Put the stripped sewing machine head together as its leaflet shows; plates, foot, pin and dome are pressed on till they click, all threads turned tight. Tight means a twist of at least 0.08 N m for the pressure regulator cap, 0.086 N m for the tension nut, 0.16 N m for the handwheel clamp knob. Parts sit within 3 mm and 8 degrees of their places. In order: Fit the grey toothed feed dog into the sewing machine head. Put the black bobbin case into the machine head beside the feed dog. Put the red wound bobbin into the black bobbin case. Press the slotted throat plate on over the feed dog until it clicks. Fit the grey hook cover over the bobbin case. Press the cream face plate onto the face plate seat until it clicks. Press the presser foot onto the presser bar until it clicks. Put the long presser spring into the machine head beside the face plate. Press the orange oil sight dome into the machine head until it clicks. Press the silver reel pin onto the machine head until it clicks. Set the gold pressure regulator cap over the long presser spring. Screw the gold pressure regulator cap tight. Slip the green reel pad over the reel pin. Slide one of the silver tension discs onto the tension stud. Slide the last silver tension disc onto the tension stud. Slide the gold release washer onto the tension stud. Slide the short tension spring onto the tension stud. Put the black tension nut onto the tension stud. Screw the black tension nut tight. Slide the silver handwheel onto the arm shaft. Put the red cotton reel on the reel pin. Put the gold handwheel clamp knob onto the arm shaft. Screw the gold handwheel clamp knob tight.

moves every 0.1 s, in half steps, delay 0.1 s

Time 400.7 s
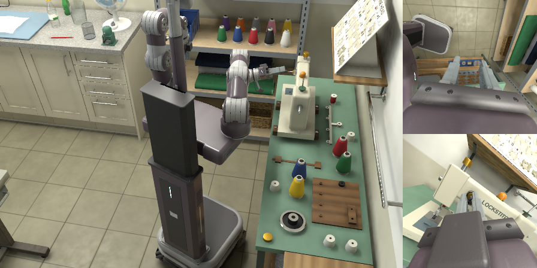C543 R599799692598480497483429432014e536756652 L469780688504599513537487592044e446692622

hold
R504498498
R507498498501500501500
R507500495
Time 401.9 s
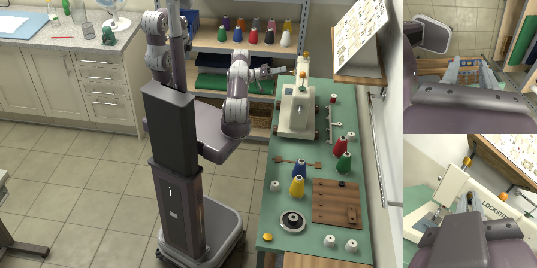C543 R601799691598481497484429432014e537756652 L469780688504599513537487592044e446692622

R518498495
R522498493
R519498493
R515498495
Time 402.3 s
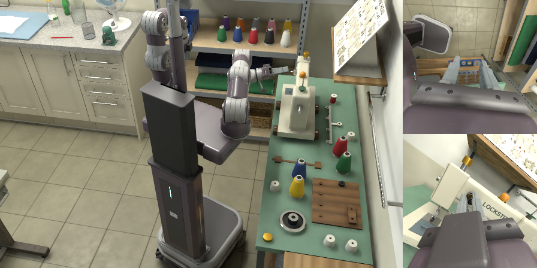C543 R604799690598481497484429432014e539756651 L469780688504599513537487592044e446692622

R510498495
R505498497
hold
hold
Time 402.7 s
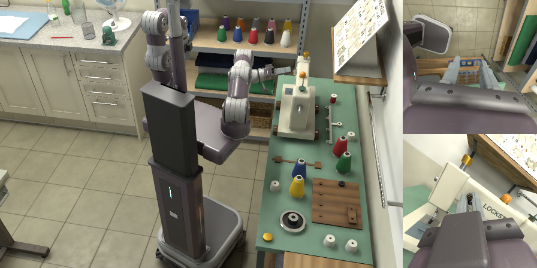C543 R606799690598481497484429432014e540756651 L469780688504599513537487592044e446692622

R501498499500500500510
R501498499500500500508
hold
hold
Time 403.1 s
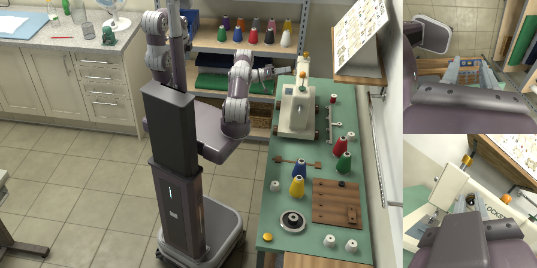C543 R606799690598481497484429432022e540756651 L469781688504599513537487592044e446692622

R491498498
R480498501
R465496504500500500522
R450492509500500503500
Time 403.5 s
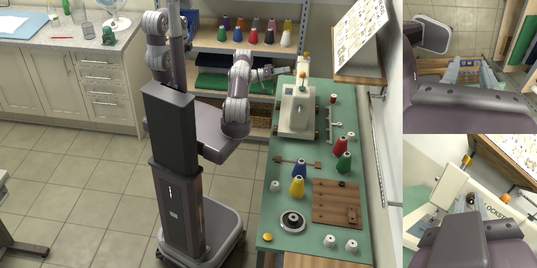C543 R604799691598481497484429432022e539756651 L469780688504599513537487592044e446692622

R465472504505496510509
R502442489508492521500
R535426470512490529500
R550428456513490533500
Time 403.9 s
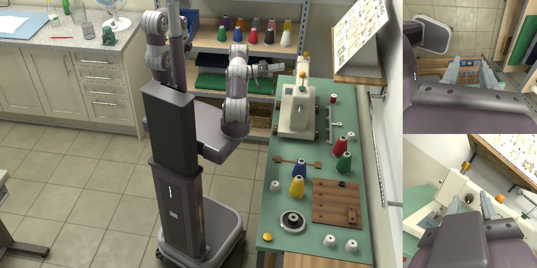C543 R599791691600491501495430428045e536738646 L469781688504599512537487592044e446692622

R553432446512490535503
R554440439511490533500
R554448430509492532500
R552456423509492532500
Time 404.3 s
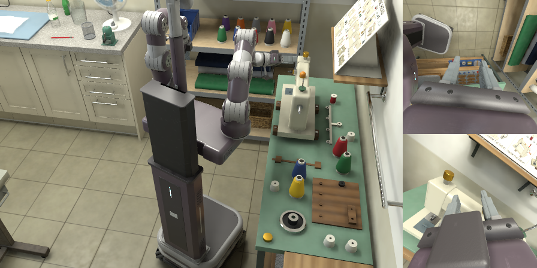C543 R611777678598516509517438423048e542714626 L469780688504599512537487592044e446692622

R550464413509492532503
R546472409509492532500
R541480408508492531500
R538486403506492529500
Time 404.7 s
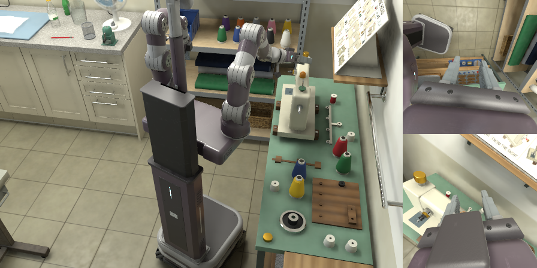C543 R621771662592536516534448421051e544703609 L469780688504599512537487592044e446692622

R531498399503494530500
R522508399502494528500
R517518400499492528504
R511530397496494529500
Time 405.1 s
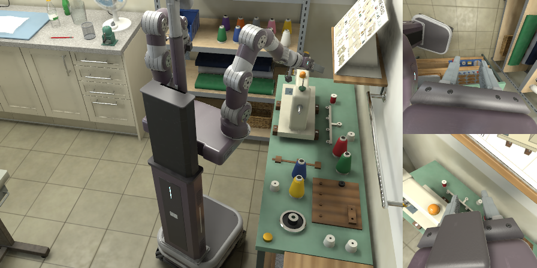C543 R628771638579556524551462423053e541695588 L469780688504599513537487592044e446692622

R505540398495494527500
R501548399493494526500
R500554404492494525500
R503562406490494526500
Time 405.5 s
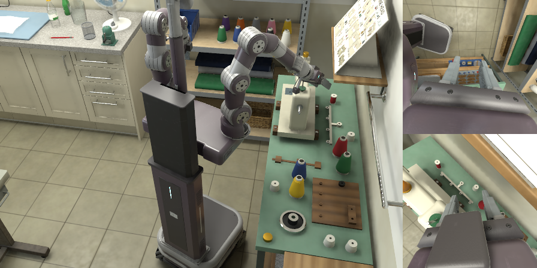C543 R629779619566570525560469427055e541694582 L469780688504599513537487592044e446692622

R507568407489492525500
R510570410489492525500
R510570413489494525500
R512572414489494522500
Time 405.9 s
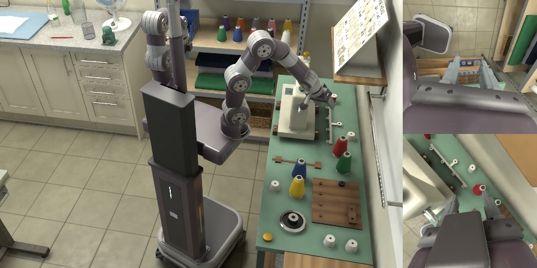C543 R630794596548584523571478433055e554698578 L469780688504599513537487592044e446692622

R516574415487492521500
R516574418487490521500
R518576420487492521500
R520576424487492518500
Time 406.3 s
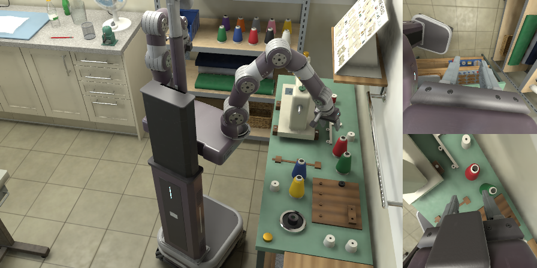C543 R633808580534592520578485439055e566704573 L470780688504599513537487592044e446692622

R521580425487492518500
R521580428485492516500
R521580428484492518500
R521582431484492518500
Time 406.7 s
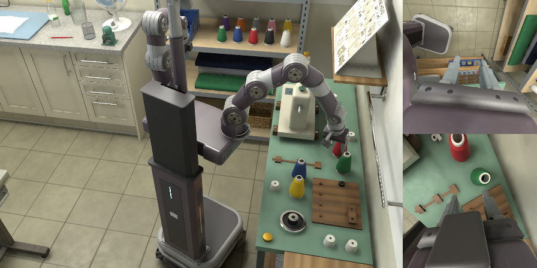C543 R637827561517598513584492446055e585720563 L470780688504599513537487592044e446692622

R522582434485492516500
R521578441485492514500
R516562452486494509500
R512546468489496506500
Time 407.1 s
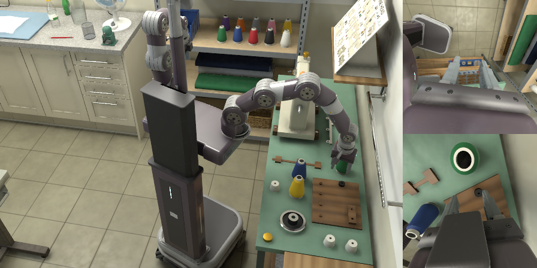C543 R641844547503600504587499451055e595736557 L470780688504599513537487592044e446692622

R509530481493496505500
R506520490
R504510496497498500500
R501502499
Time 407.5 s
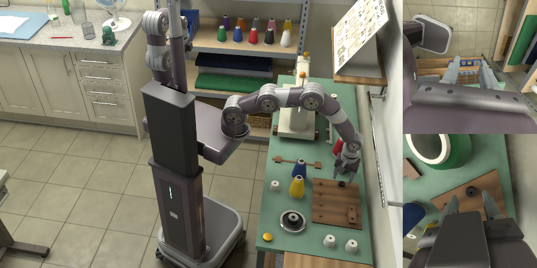C543 R643849543500600501588501453055e597741556 L470780688504599513537487592044e446692622

hold
hold
hold
hold
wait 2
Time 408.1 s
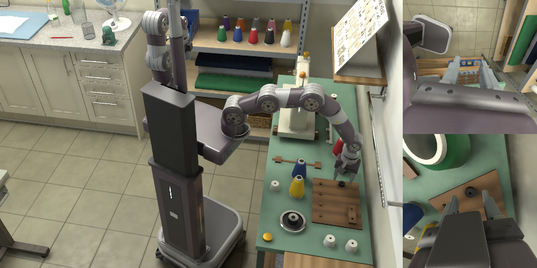C543 R643850542500600500589500454055e597742556 L470780688504599513537487592044e446692622

R497498503
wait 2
R499498501
hold
R499500501500500500488
R500508500
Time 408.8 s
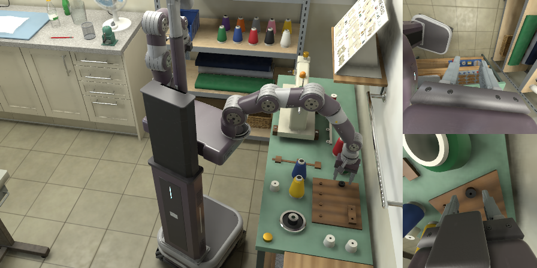C543 R643850543500600500589500454053e597742556 L470780688504599513537487592044e446692622

R500518500500500500487
R500524500
R500526500
R500520500
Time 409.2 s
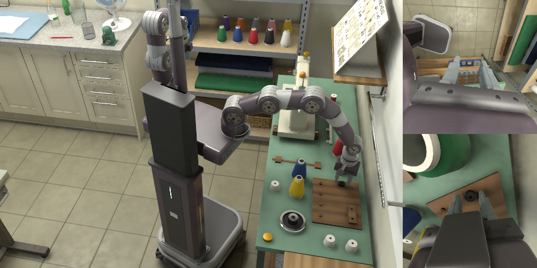C543 R643855543499600500589500454040e599746556 L470780688504599513537487592044e446692622

R497512500
R497504500
hold
hold
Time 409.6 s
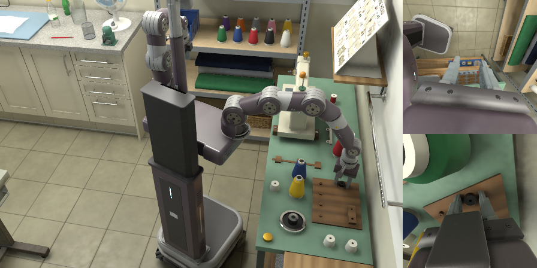C543 R643857543500600500589500454040e599748556 L470780688504599513537487592044e446692622

R500498500500500497500
hold
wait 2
R497498500500500500460
hold
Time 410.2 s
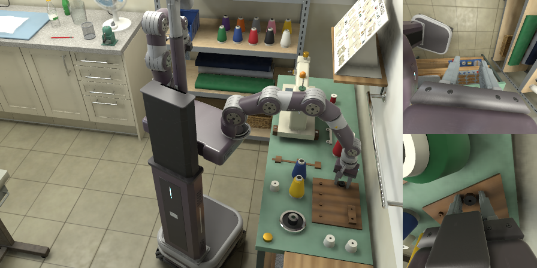C543 R644857542501600500589499454040e599747556 L470780688504599513537487592044e446692622

hold
hold
R499492501
R499484501
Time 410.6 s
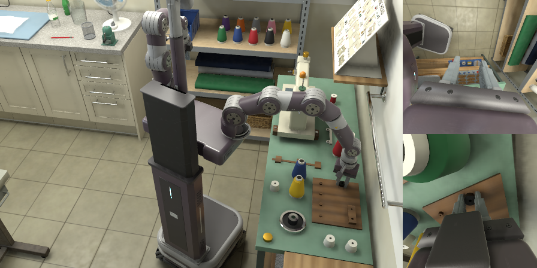C543 R643857542501600500589499454024e599747556 L470780688504599513537487592044e446692622

R497478500
R497474500
R499478501
R500482500
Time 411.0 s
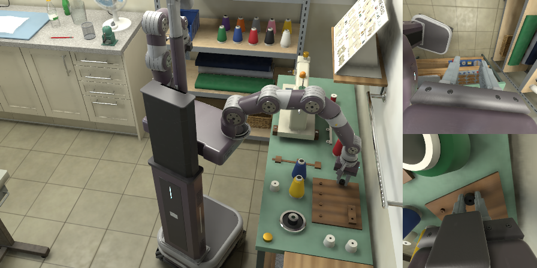C543 R643853542501600500589499454024e598743556 L470780688504599513537487592044e446692622

hold
R497494500
hold
hold
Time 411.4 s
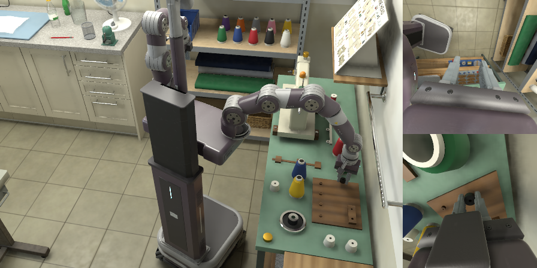C543 R643851542501600500589499454024e597742556 L470780688504599513537487592044e446692622

hold
R498488506501500496500
R495474517501498490500
R491450532499496480500
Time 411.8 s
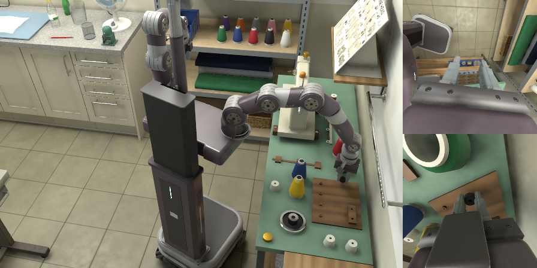C543 R643850543503600500589497454024e597741556 L470780688504599513537487592044e446692622

R486430543498496472500
R485418553498496469500
R484414560497496468500
R486414567495494466500
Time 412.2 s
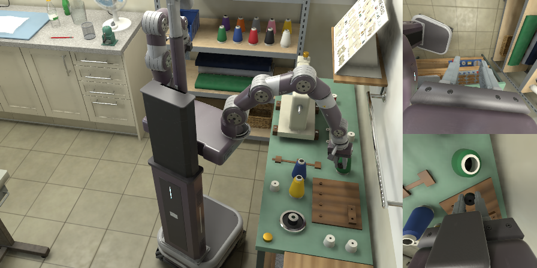C543 R641835553524597498587477457024e588725562 L469780688504599513537487592044e446692622

R487416572496494465500
R489416573496494465500
R487416574496494465500e409464542 Le500498500
R486418576498494466500
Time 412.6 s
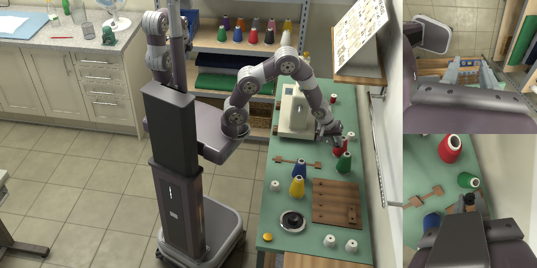C543 R638817568549587496580453462024e572710572 L470780688504599513537487592044e446692622

R486418579499492465500
R488418580499492465500
R488418580499494467500
R486418582498494469500
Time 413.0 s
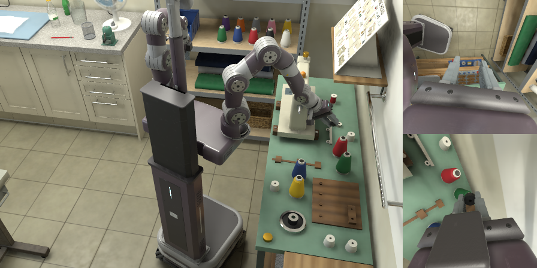C543 R635797587573569497564431467024e551702581 L469780688504599513537487592044e446692622

R486420582498494472500
R484422582498494472500
R482422583497494473500
R480426586496496475500
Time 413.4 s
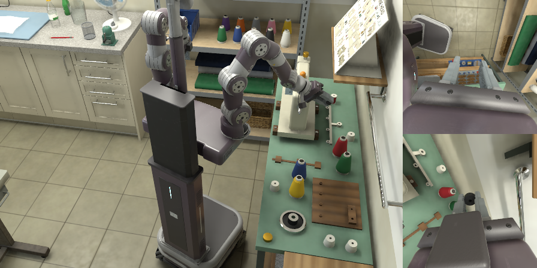C543 R631780604585552498549418471024e542697584 L469780688504599513537487592044e446692622

R480432589496496478500
R477442592494498479500
R473450597492500479500
R469466601490500481500
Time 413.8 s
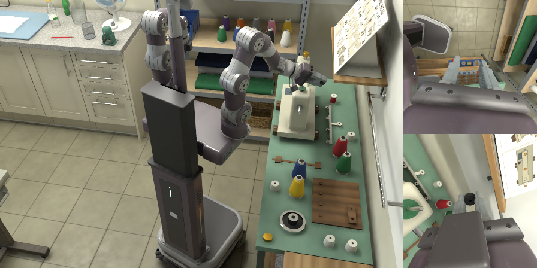C543 R627768621592539497537411475024e539696588 L469780688504599513537487592044e446692622

R465484603491500484500
R461502602491502486500
R459514600491504486500
R458526596489504485500
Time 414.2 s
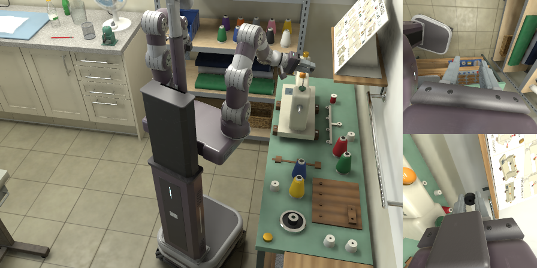C543 R617766645596526491524405482024e541702607 L469780688504599513537487592044e446692622

R456536592491504486500
R456542589491504486500
R457548585489504488500
R457554582489502488500
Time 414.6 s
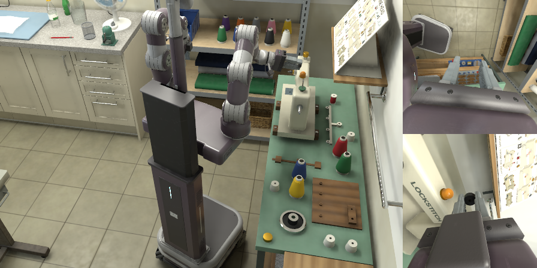C543 R608775664598516485514402490024e539715628 L469780688504599513537487592044e446692622

R458556578491502489500
R461560575491504489500
R462564573492504488500
R466564569492502488500
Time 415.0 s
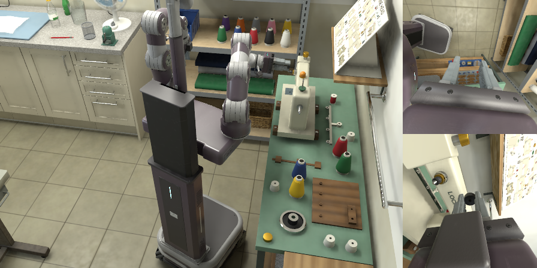C543 R600786679598507480506400496024e536730641 L469780688504599513537487592044e446692622

R470562561492502491500
R477548544495502493500
R488534529497500495500
R494520516
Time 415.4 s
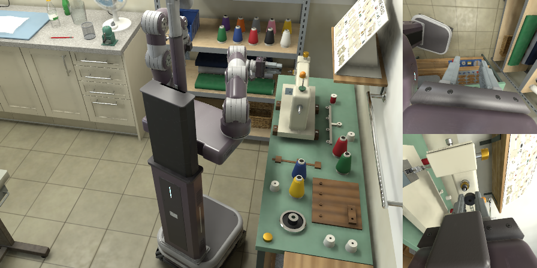C543 R594799691597499477499400501024e532754653 L469780688504599513537487592044e446692622

R496512510499498499500
R499504504
hold
hold
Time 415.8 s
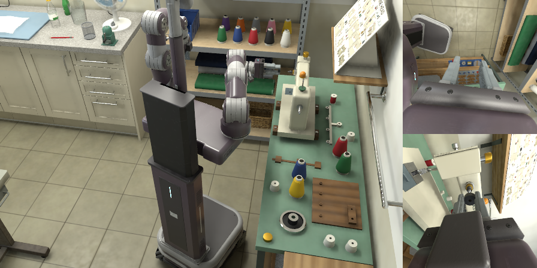C543 R593800693598498478498400502024e532757653 L469780688504599513537487592044e446692622

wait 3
R501500496
R502500494
hold
hold
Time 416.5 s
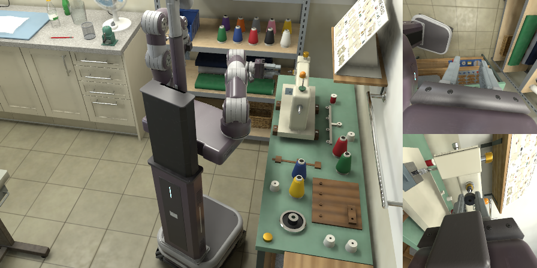C543 R593801692598498478498400502024e532757653 L469780688504599513537487592044e446692622

hold
R511498494
R522498487
R529500486
R530500484503502500500
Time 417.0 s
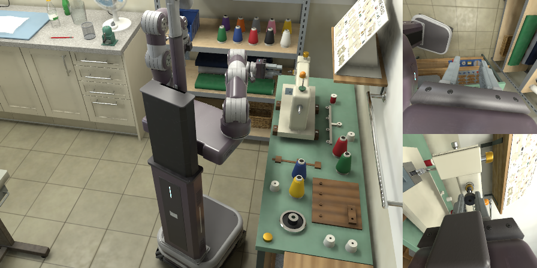C543 R596801691598498478498400502024e533756653 L469781688504599513537487592044e446692622

R525500487
R515498492
R507498495
R503498497
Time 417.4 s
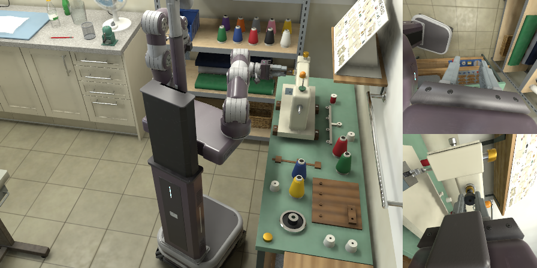C543 R601801689597498477498400501024e537755652 L469780688504599513537487592044e446692622

hold
hold
R503498497
R505500497499500501500
R507500495
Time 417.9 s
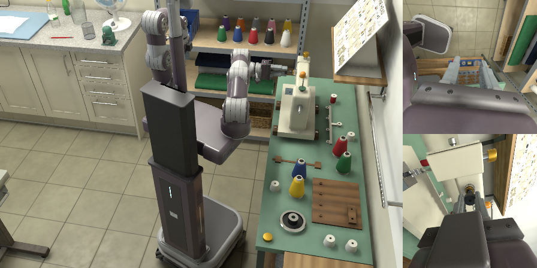C543 R602801689597498477499400501024e537755652 L469780688504599513537487592044e446692622

R507498495
hold
hold
hold
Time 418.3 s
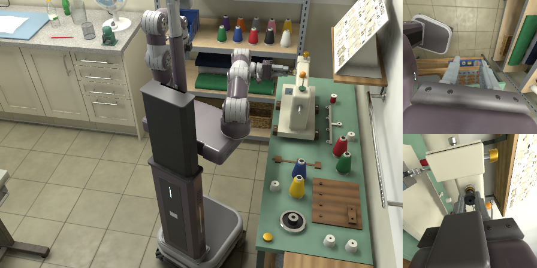C543 R603801689597499477499400501024e538755652 L469780688504599513537487592044e446692622

hold
R503498497
R504498496
R504498496
R505498497
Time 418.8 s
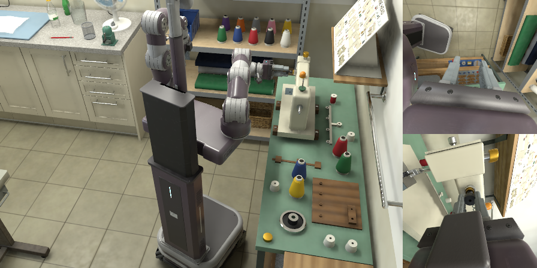C543 R603801689597499477499400501024e538755652 L469780688504599513537487592044e446692622

hold
hold
hold
R503500497543500490500
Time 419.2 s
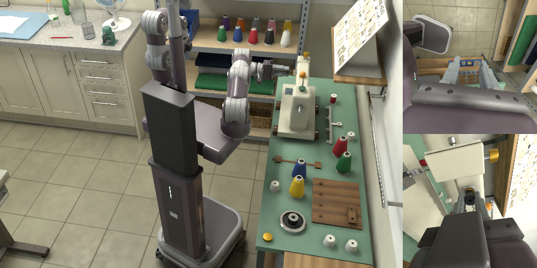C543 R604801689597499477499400501024e538755652 L469780688504599513537487592044e446692622

R503500497587500481500
R503500497603500477500
R503500497603500477500
R503500497603500477500
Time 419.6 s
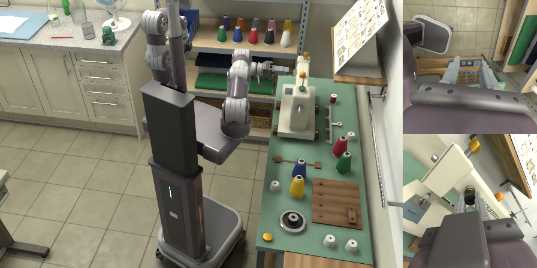C543 R604801689597499477486418444024e538755652 L469780688504599513537487592044e446692622

R503500497603500477500
R503500497603500477500
R503500497606500477500
R504500498603500477500
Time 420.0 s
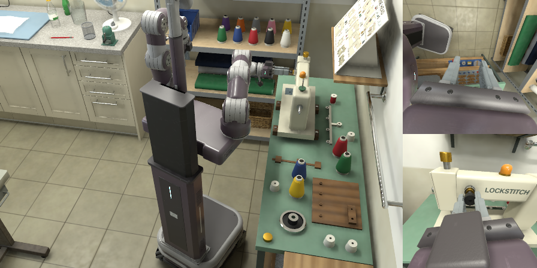C543 R604801689597499477477484404024e538756651 L469780688504599513537487592044e446692622

R504500498603500477500
R504500498606500477500
R503500500603500477500
R503500500603500477500
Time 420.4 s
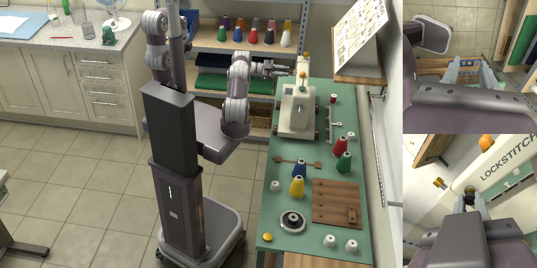C543 R604801688597499477484568428024e538758650 L469780688504599513537487592044e446692622

R503500500603500477500
R503500500605500475500
R503498500605500475500
R503498500605500475500
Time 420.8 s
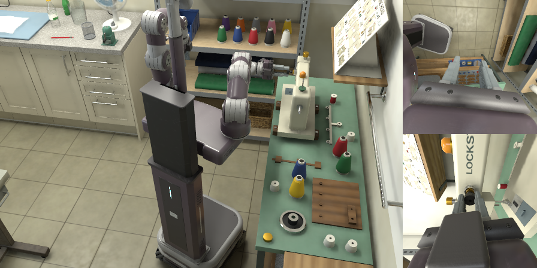C543 R604801688597500477500600497024e538759649 L469780688504599513537487592044e446692622

R503498500605500475500
R503498500602500475500
R503498500603500474500
R503498500605500475500
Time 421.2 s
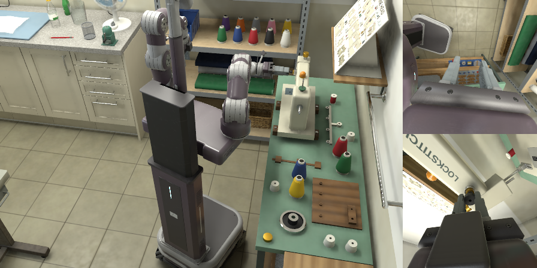C543 R604801688597500478514579560024e538760647 L469780688504599513537487592044e446692622

R503498500605500475500
R503498500602500475500
R503498500603500477500
R503498500603500477500
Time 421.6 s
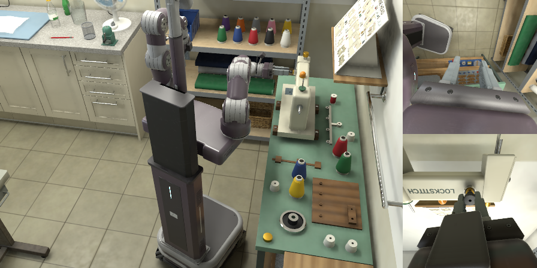C543 R604801688597499478522510597024e537763646 L469780688504599513537487592044e446692622

R501498499596500479500
R501498499560500486500
R501498499521500494500
R501498499504500498500
